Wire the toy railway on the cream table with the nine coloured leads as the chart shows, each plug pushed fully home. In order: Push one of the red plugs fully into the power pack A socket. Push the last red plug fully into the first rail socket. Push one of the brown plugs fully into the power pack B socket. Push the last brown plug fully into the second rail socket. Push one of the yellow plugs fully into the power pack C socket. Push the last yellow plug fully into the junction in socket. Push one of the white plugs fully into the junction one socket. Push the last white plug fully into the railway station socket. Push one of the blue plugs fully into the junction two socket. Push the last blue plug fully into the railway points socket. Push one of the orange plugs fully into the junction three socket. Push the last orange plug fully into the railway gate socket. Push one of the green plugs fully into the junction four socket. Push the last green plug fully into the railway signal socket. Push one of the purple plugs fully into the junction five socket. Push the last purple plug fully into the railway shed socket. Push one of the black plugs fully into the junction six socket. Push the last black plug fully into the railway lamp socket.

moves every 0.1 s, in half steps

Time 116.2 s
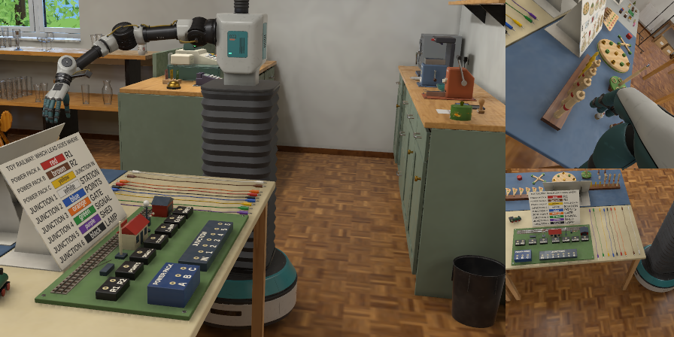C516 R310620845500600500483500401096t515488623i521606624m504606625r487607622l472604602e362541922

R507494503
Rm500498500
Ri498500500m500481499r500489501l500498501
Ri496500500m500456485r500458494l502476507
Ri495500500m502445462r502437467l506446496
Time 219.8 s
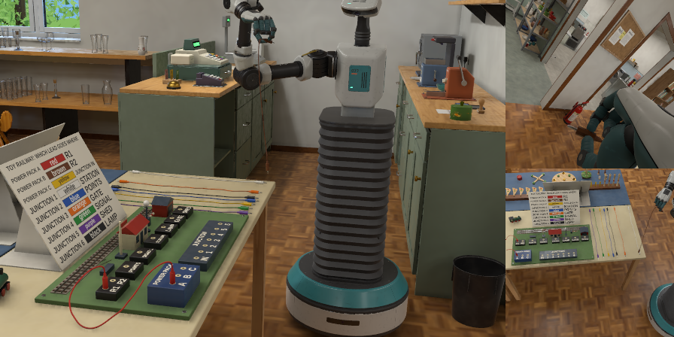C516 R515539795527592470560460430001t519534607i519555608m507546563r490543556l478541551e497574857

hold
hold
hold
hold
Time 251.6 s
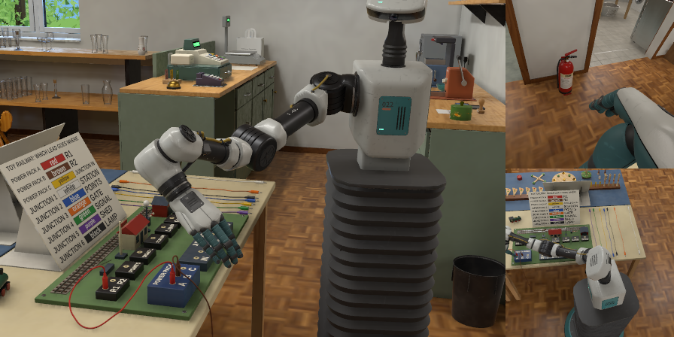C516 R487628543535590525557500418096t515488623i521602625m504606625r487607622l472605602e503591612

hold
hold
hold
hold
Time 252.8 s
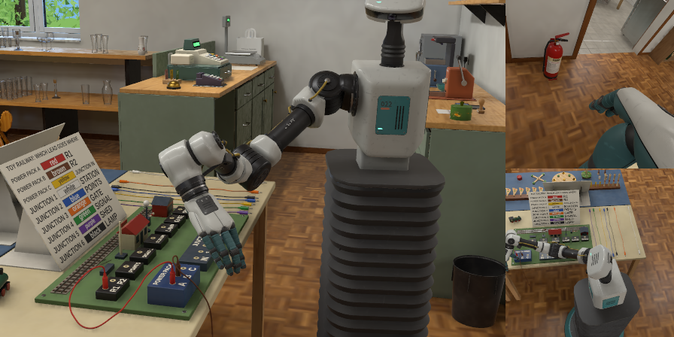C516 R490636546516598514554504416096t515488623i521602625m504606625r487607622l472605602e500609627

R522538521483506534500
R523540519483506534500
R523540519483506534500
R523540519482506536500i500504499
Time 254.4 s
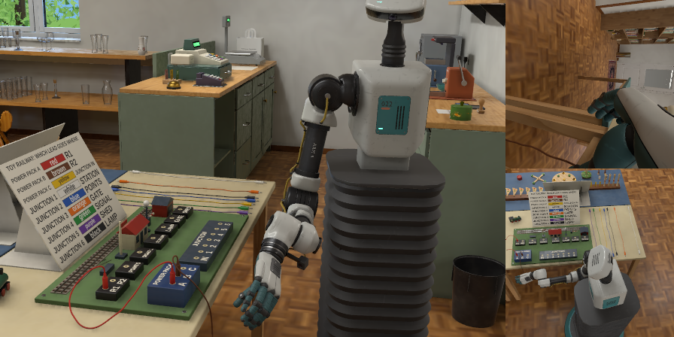C516 R500676556432570478534504406078t515501625i521593626m504594626r487596622l472594607e540646666

R508546507490502520500t500502500i500496500m500495500r500496500l500496502
R508548507490504520500t500507499i500492500m500491500r500491500l500492502
R509546505491504518500t500508500i500491500m500494500r500489500l500493501
R510548506491502518500t500509500i500492500m500492500r500489500l500494500
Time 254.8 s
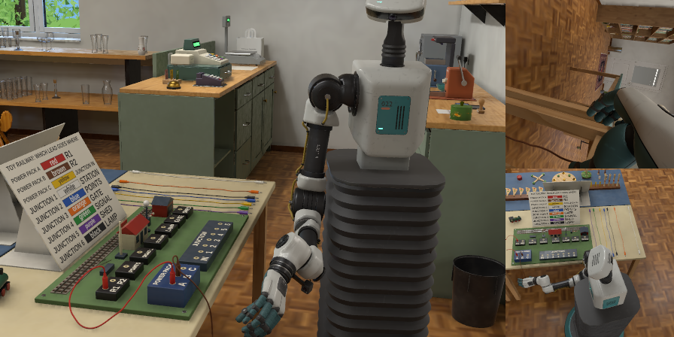C516 R501685557423559476531502405065t515507625i521586626m504587626r488587622l472587609e545647668

R509546505491502518500t500507500i500496500m500495500r500495500l500495500
R507544505491502518500t500505500i500496500m500495500r500495500l500495500
R506532502492502514500t500502500i500496500m500495500
R506524502496500509500t500502500i500496500
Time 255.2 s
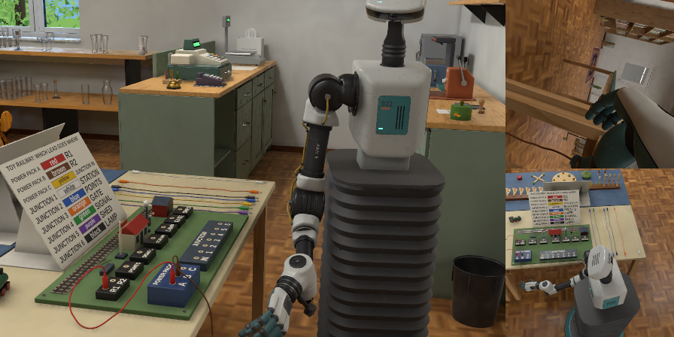C516 R502694558416548474530501404053t515513625i521581626m504581626r488580622l472581609e544647668

R504510501498500506500t500504499m500498499
Rt500512498i500494499m500497499
Rt500501500i500499500m500499500
hold
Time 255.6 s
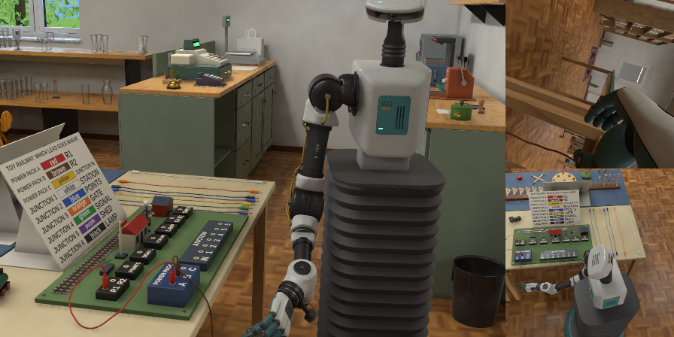C516 R503696558415545474529500404040t515521624i521575625m504577625r488579622l472580609e544647667

hold
hold
hold
R501498498
hold
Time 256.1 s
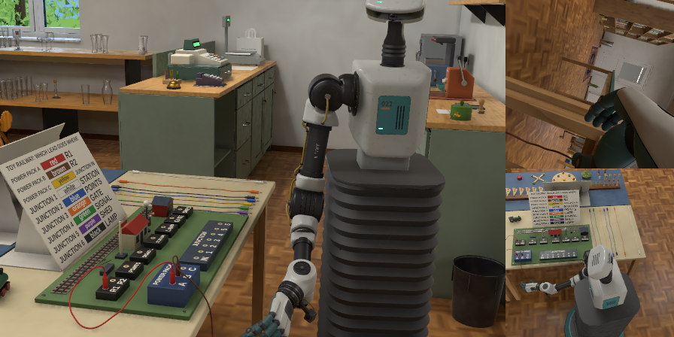C516 R503696558415545474529500404046t515516625i521577626m504577625r488579622l472580609e543647667

R501496498
hold
hold
R485508501r500499500l500499500
R468518500t500501500i500499500r500498500l500498500
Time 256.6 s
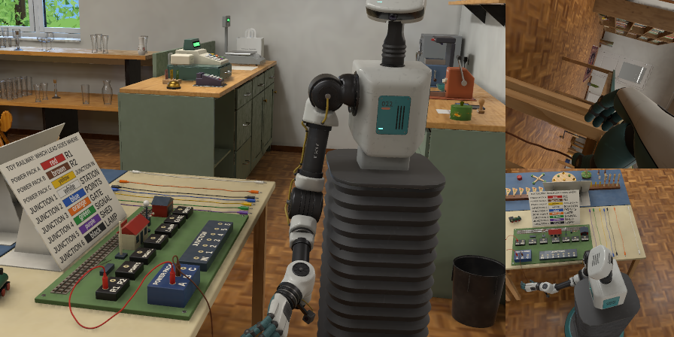C516 R501697558415545474529500404046t515516625i521577626m504577625r488578622l472580609e543647667

R451528498t500506499i500496499m500498499
R447532499498500499500t500501500i500499500m500499500r500498500
R451530500t500504500i500497500m500498500l500499500
R463520501t500499500i500501500
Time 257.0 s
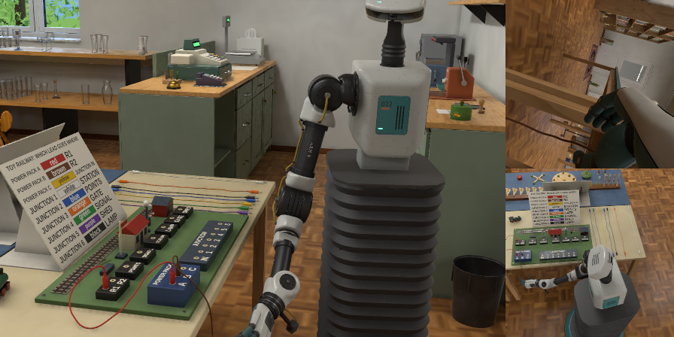C516 R491703558415545474529500404041t515519624i521575625m504576625r488576622l472578609e534645663

R483510500
R496500500i500501500
hold
hold
R494508500t500501500r500498500l500498500
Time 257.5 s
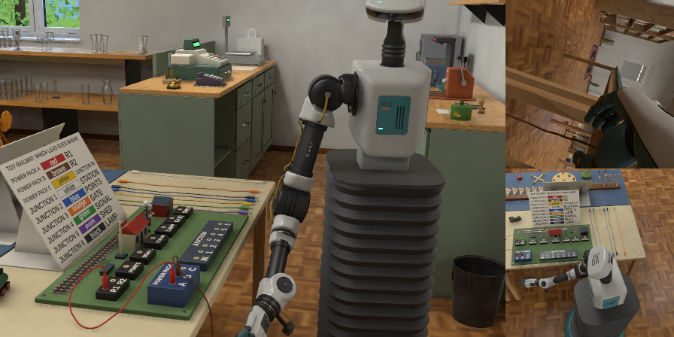C516 R489705557415545474529499404042t515519624i521575625m504575625r488576622l472578609e532644661

R486520497t500505500i500497500m500499500r500495500l500495500
R479528494t500504500i500495500m500496500
R477528493501498498500t500504500i500498500m500499500r500496500l500496500
R477522493i500496500m500496500
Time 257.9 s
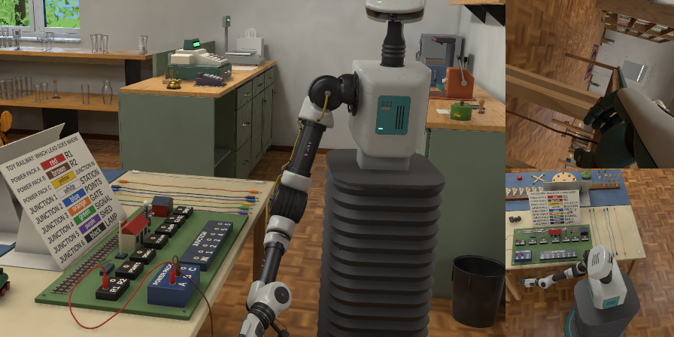C516 R485711556415545473530500404034t515523624i521571625m504573625r488571622l472573609e529642656

R481514495t500503500i500498500m500499500
R491504496t500508498i500495499m500498499
R497498501t500502500i500498500m500499500
Rt500505499i500496499m500498500
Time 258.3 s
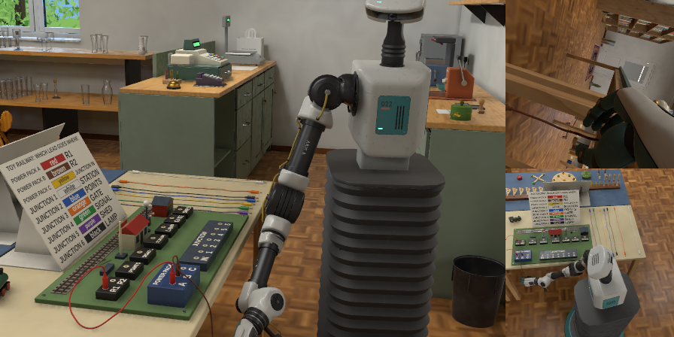C516 R482713555415546473530500405026t515528623i521567625m504571625r488570622l472572609e527641652

Rt500498500i500501500m500501500
Rt500497500m500499500
Rt500496501
Rt500502501i500497501m500496501r500494500l500495500
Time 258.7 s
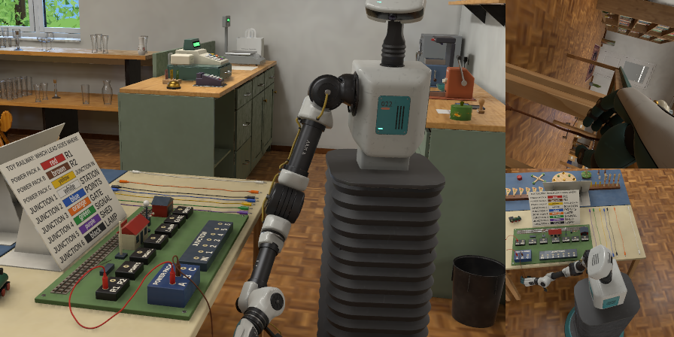C516 R482713555415546473530500405028t515526624i521568625m504570625r488570622l472572609e527641653

Rt500503501m500496501
Rt500504500i500496500m500495500r500494500l500495500
Rt500505500i500494500m500494500r500494500l501495500
Ri500494500m500494500r500494500l501495500
